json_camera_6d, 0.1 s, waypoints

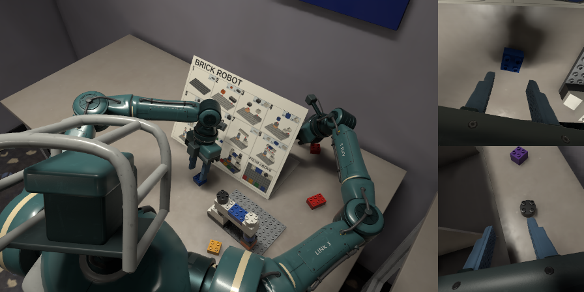R 235 -42 1078, -48 12 87, 71 -53 46, 46. L -65 76 1003, -19 79 59, 63 56 -54, 46. Base. Camera 856, -2 -67 -74
{"right": {"position": [0.235, -0.042, 1.078], "rotation": [-0.512, -0.842, -0.168, 0.714, -0.526, 0.463], "gripper": 0.046}, "left": {"position": [-0.065, 0.076, 1.003], "rotation": [0.756, -0.263, 0.599, 0.626, 0.559, -0.544], "gripper": 0.046}, "base": [0.000, 0.000, 0.000]}

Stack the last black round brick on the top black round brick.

{"right": {"position": [0.228, -0.054, 1.101], "rotation": [-0.475, -0.848, -0.235, 0.717, -0.528, 0.455], "gripper": 0.046}, "left": {"position": [-0.064, 0.078, 1.007], "rotation": [0.747, -0.260, 0.611, 0.633, 0.556, -0.538], "gripper": 0.046}, "base": [0.000, 0.000, 0.001]}
